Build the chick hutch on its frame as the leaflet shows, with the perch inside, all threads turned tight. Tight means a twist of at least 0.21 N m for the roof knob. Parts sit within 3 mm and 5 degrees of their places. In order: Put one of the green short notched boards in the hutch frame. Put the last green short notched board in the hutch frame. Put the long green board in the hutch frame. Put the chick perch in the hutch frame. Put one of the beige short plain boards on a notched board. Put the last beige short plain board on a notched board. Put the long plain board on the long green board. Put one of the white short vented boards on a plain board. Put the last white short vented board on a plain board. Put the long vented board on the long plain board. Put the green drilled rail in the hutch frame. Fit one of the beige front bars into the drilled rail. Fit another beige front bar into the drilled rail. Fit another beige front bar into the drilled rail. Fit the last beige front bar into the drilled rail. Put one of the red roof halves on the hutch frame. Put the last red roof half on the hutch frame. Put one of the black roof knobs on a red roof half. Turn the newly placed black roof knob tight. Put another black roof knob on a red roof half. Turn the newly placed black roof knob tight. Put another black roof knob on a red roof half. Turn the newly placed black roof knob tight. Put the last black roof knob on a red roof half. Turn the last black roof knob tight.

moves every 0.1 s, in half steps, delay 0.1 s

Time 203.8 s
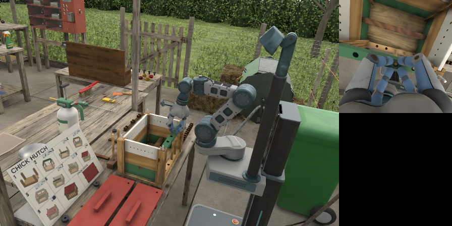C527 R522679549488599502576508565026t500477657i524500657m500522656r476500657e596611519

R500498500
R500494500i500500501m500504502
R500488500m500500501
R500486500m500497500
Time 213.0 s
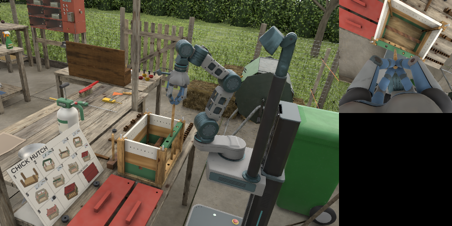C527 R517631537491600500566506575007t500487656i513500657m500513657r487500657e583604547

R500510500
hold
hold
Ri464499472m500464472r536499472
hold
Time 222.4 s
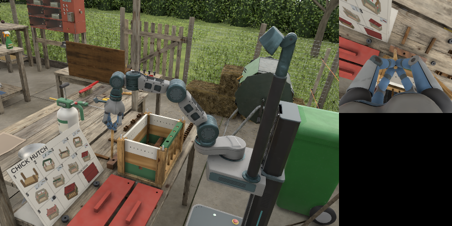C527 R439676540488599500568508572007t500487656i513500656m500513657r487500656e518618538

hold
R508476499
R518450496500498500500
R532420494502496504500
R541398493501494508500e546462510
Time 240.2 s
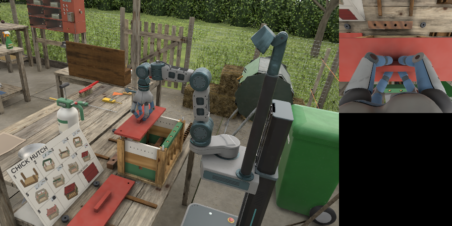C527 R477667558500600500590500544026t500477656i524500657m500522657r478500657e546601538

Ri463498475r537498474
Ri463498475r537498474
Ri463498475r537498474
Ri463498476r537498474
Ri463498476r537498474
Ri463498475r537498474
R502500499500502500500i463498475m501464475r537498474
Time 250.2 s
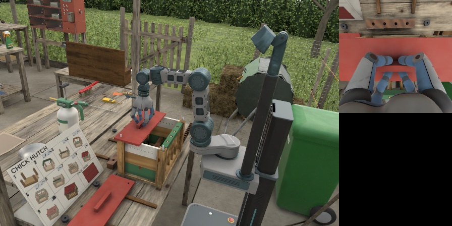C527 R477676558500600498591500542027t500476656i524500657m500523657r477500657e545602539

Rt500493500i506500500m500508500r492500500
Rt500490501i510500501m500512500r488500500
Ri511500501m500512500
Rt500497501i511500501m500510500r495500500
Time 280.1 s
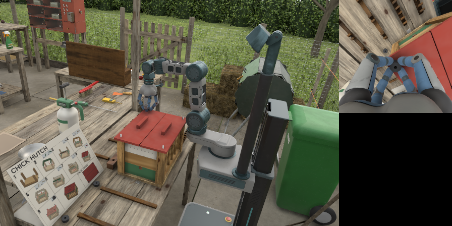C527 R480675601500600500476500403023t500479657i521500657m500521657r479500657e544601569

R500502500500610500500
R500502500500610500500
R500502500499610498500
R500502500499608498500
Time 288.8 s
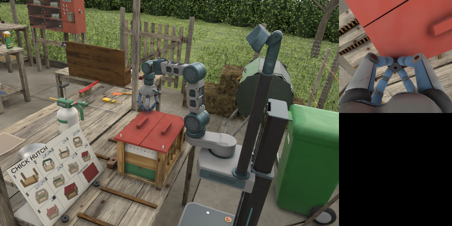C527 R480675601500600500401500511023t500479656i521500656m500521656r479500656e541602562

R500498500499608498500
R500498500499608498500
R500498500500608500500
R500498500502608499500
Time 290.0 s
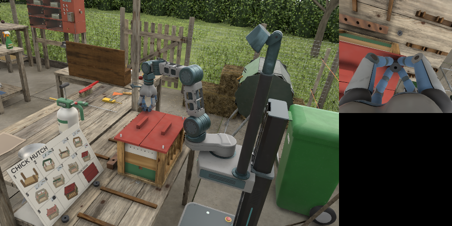C527 R480675601500600500583500555023t500479656i521500656m500521656r479500656e536603556

R500498500500608500500
R500498500500600500500
R500498500500562500500
R500498500500522500500
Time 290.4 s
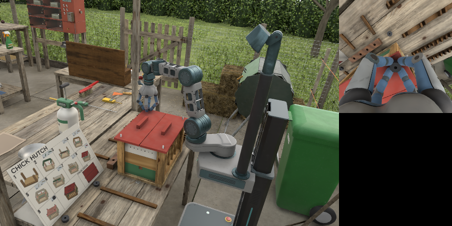C527 R480676601500600500599500484023t500479656i521500656m500521656r479500656e535604555

R500498500500504500500t500519490i468500480m500469481r531500480
Rt500514493i475500486m500476487r524500486
Rt500511495i481500490m500482491r519500490
Rt500504498i493500497m500494497r507500497
R500498500500498500500t500499500i501500500m500501500r499500500
R500498500500496500500t500497500i503500500m500503500r497500500
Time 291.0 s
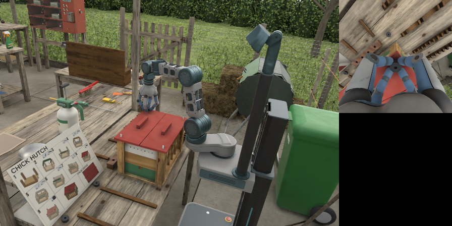C527 R480675601500600500598500480025t500478656i522500657m500522656r478500656e535604555

R500498500500492500500t500496500i504500500m500504500r496500500
R500500500500476500500t500489500i511500500m500510500r490500500
R502500499500454500500t500491501m500509501
R502500499500426500500r493500501
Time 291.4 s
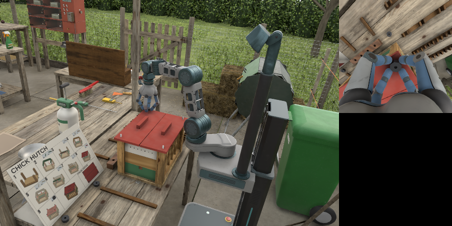C527 R480675601500600500599500489036t500472656i527500657m500527656r473500656e535604555

R500500500500404500500t500498501
R501500502500394500500e501500502
R500500500500392500500
R499500498500392500500m500501500r499500500
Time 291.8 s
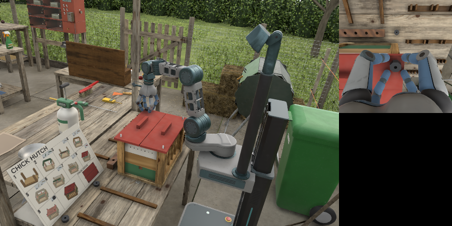C527 R480675601500600500585500552048t500466657i534500657m500533657r466500657e536603555

R501500502500392500500
R501500502500392500500
R500500500500394500500
R500500500499394498500
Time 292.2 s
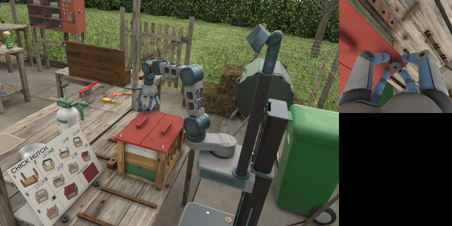C527 R480675601500600500520500598049t500466657i535500657m500534657r466500657e537603557

R500500500499392498500
R500500500498392501500
R500500500498392501500
R501500502500392500500
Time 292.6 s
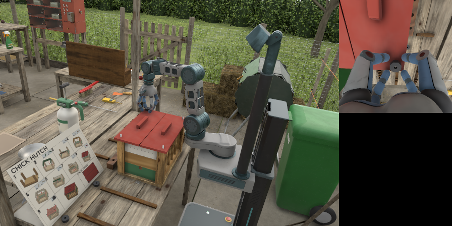C527 R480675601500600500443500582049t500466657i535500657m500534657r466500657e539602559

R500500500500392500500
R500500500500394500500
R500500500500394500500
R500500500500392500500e504500509
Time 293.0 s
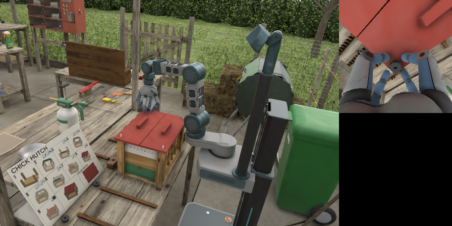C527 R480675601500600500401500515049t500466657i535500657m500534657r466500657e540602562

R500498500500392500500
R500498500500394500500
R500500500500394500500
R500502500500392500500
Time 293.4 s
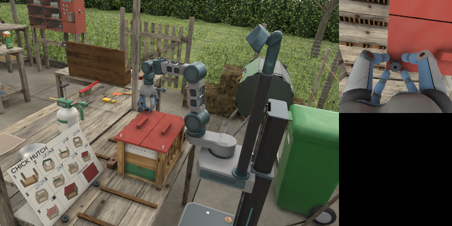C527 R480675601500600500421500439049t500466657i535500657m500534657r466500657e542601565

R500500500500392500500
R500500500500392500500
R500500500500392500500
R500500500500392500500
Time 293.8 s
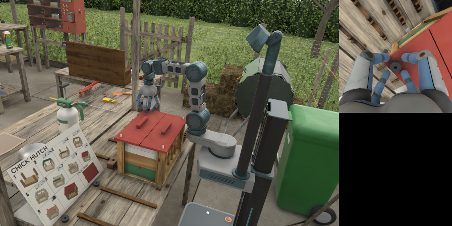C527 R480675601500600500490500401049t500466657i535500657m500534657r466500657e544601568

R500498500500400500500
R500498500500438500500
R500500500
hold
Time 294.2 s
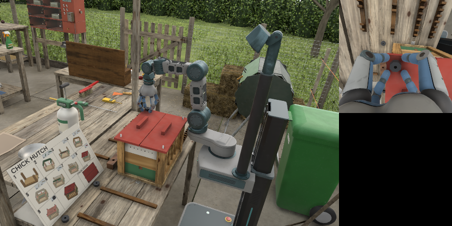C527 R480675601500600500554500416049t500466657i535500657m500534657r466500657e546601572

hold
R501500502498500501500t500506500i495500500m500495500r505500500
Rt500512500i489500500m500489500r512500500
Rt500512500m500489500
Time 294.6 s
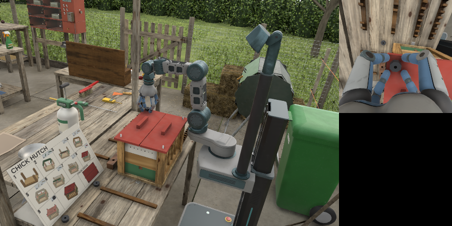C527 R480675601500600500555500416047t500467657i534500657m500534657r466500657e546601572

Rt500505500i489500500m500489500r511500500
Rt500502500i496500500m500495500r505500500
Rt500500499i496500501m500501500r499500500
Rt500511495i487500494m500486493r514500493
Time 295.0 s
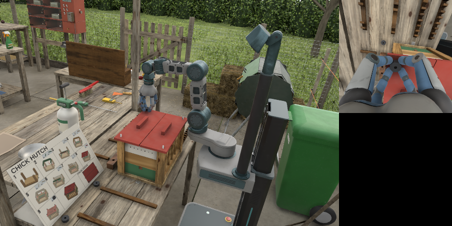C527 R480675601500600500555500416027t500477658i523500658m500523658r477500658e546601572

Rt500520490i473500484m500472484r529500483
R499500498500504500500t500521489i472500482m500470482r531500481
R499498498500522500500t500518491i475500485m500473485r528500484
R499498498500546500500
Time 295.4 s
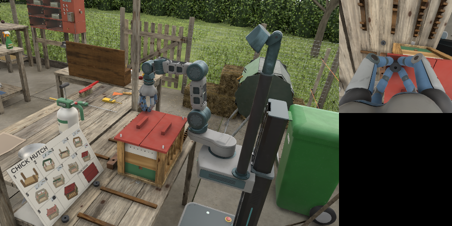C527 R480675601500600500552500415023t500479657i521500657m500521657r479500657e546601572

R500498500502574499500e493500479
R500498500502596499500t500520490i471500482m500470482r530500482
R499498498500606500500t500522488i468500479m500466479r534500479
R500498500500608500500t500525486i465500476m500464476r537500475
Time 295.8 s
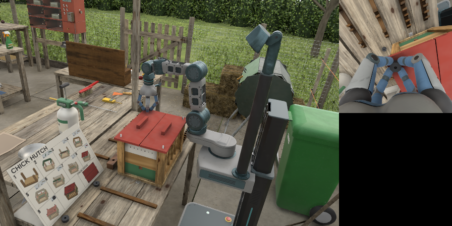C527 R480675601500600500495500400023t500479657i521500657m500521657r479500657e544601569

R500498500500608500500
R499498498500608500500t500524486m500464475
R500498500500608500500
R500498500500608500500
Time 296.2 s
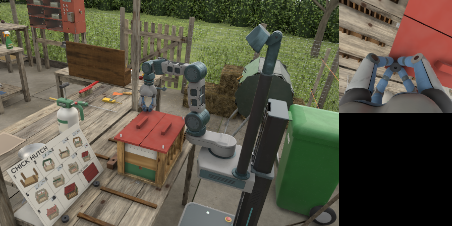C527 R480676601500600500424500435023t500479656i521500657m500521657r479500657e543602565

R500498500500608500500
R500498500499608498500
R500498500499610498500
R500498500500610500500
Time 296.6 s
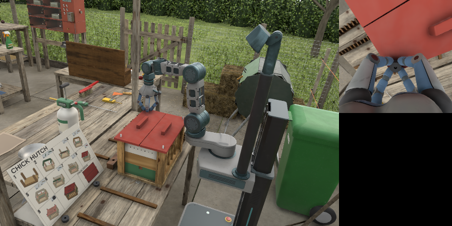C527 R480676601500600500401500511023t500479656i521500657m500521657r479500657e541602563

R500498500500608500500
R500498500500608500500
R500498500500608500500
R500498500500608500500
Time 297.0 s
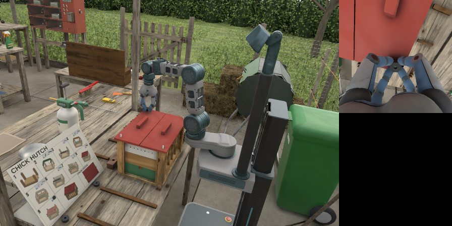C527 R480676601500600500440500580023t500479656i521500657m500521657r479500657e539602560

R500498500500608500500
R500498500500608500500
R500498500500608500500
R500498500500608500500i465500475
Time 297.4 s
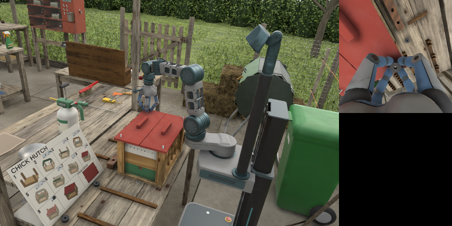C527 R480676601500600500517500599023t500479656i521500657m500521657r479500657e537603558

R500498500500608500500
R500498500500608500500
R500498500500608500500
R502498499500610500500
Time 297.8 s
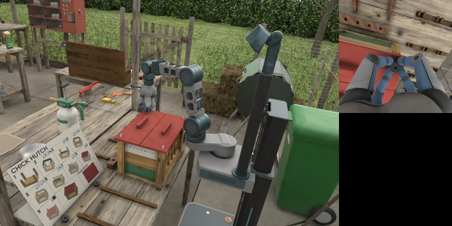C527 R480676601500600500583500556023t500479656i521500657m500521657r479500657e536603556

R502498499500610500500
R500498500500600500500
R500498500502562499500
R500498500502522499500
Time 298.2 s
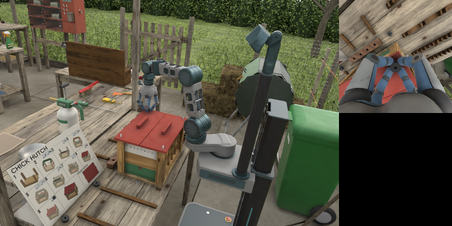C527 R480676601500600500599500484023t500479656i521500657m500521657r479500657e535604555

R500498500500504500500t500521489i467500478m499467479r534500478
Rt500516492i474500484m499474485r527500485
Rm499474485
Rm499474485
Rm499473485r527500484
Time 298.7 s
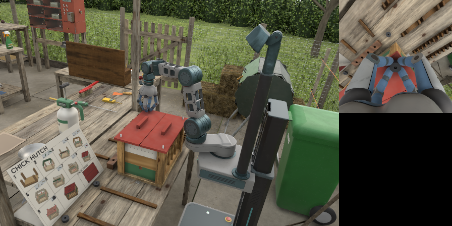C527 R480676601500600500598500480023t500479657i521500657m500522657r479500657e535604555

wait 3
Rt500508496i486500493m499486493r514500493
Rt500499500i499500500m500500499r499500500
R500498500500496500500t500498500i502500500m500502500r498500500
R500498500500492500500t500496500i504500500m500504500r496500500
R502498499500476500500t500491500i509500500m500509500r491500500
R502498499500454500500t500491500i510500500m500509500r491500500
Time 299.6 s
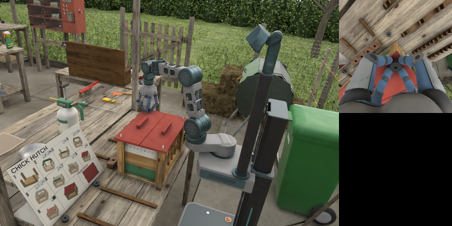C527 R480675601500600500599500485031t500475657i525500657m500525657r475500657e535604555

R500500500500424500500i507500500
R498502501500402500500m500503500r497500500e500500500
R500500500500394500500
R499500498500392500500
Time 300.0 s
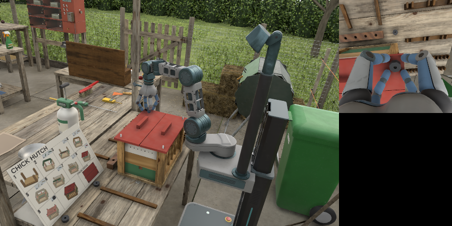C527 R480675601500600500590500544047t500467657i533500657m500533657r467500657e535603555

R501500502500392500500
R501500502498392501500
R500498500498392501500
R500500500500392500500
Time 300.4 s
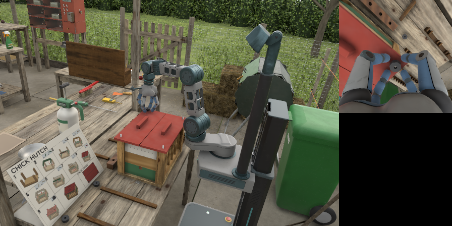C527 R480675601500600500520500598047t500467657i533500657m500533657r467500657e537603557

R500500500500392500500
R500500500500392500500
R502500499500392500500
R500500500500392500500
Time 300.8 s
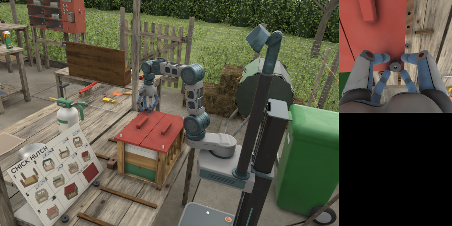C527 R480675601500600500442500582047t500467657i533500657m500533657r467500657e539602559

R500500500500392500500
R500500500500392500500
R500500500500392500500e503498507
R500500500500392500500
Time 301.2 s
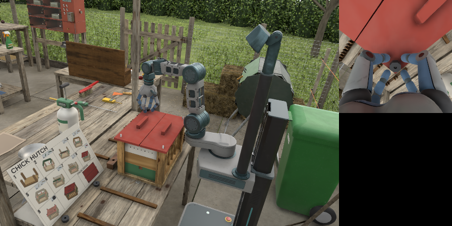C527 R480675601500600500403500524047t500467657i533500657m500533657r467500657e540602561

R500500500500392500500
R501500502500392500500
R501500502500392500500
R499500498500392500500
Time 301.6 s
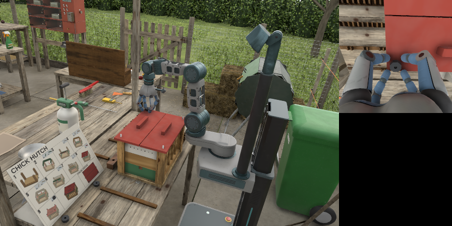C527 R480675601500600500416500446047t500467657i533500657m500533657r467500657e542601564

R500500500500392500500
R500500500500400500500
R500498500500438500500
R500498500500478500500
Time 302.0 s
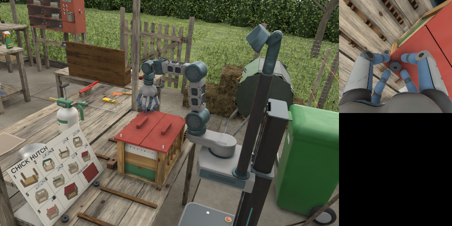C527 R480675601500600500476500403047t500467657i533500657m500533657r467500657e543601567

R500500500500496500500
hold
hold
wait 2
Rt500510500i489500500m500489500r512500500
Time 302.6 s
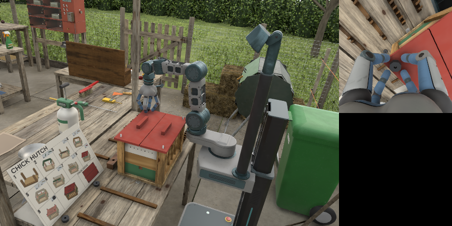C527 R480675601500600500480500402047t500467657i533500657m500533657r467500657e544601568

hold
Rt500511500i488500500m500489500r512500500
Rt500503499i495500498m500495498r506500498
Rt500510495i484500492m500484492r517500491
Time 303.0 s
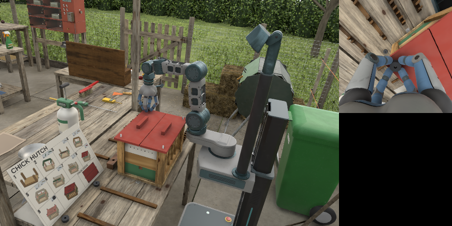C527 R480675601500600500480500402027t500477657i523500658m500523657r477500658e544601568

Rt500518489i471500482m500472482r530500481
R500498500500512500500t500516491i474500485m500475486r526500484
R500498500500534500500t500515492i475500486m500476487r525500485
R500498500500558500500
